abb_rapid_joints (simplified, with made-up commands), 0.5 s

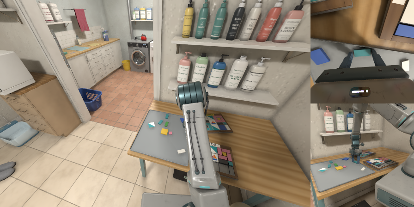R joints -11 48 -24 102 31 36 58, 577 -60 20, 1 0 -100, -100 -1 -1, 59. Torso joints 485. Base. Camera 9 154 749, 78 4 -62, 5 -100 0
MoveAbsJ [-10.9,48.0,-23.8,101.8,30.7,36.4,58.4], v10, fine, tool0;
g_MoveTo 59.0;
Set_torso [485.3];
Set_base [0.0,0.0,0.0];

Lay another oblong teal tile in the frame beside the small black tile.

MoveAbsJ [-11.3,47.2,-24.3,101.9,30.3,37.1,58.7], v10, fine, tool0;
g_MoveTo 44.1;
Set_base [-0.1,0.0,0.0];
